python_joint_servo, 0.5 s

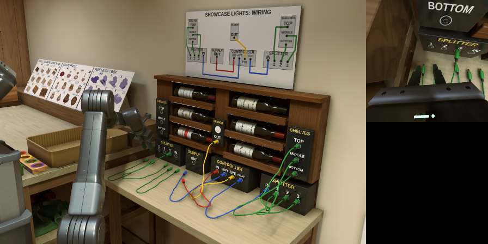R joints -43 43 63 -20 47 39, 651 390 864, 51 13 -85, 25 -97 0, 30. Torso joints 250. Base. Camera -347 -797 1414, 70 66 -26, 69 -72 1
arm.servo_j([-0.749, 0.745, 1.108, -0.354, 0.815, 0.675])
arm.gripper.move(0.030)
torso.move(0.250)
base.move(0.000, 0.000, 0.000)

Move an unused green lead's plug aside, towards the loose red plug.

arm.servo_j([-0.765, 0.755, 1.109, -0.356, 0.809, 0.682])
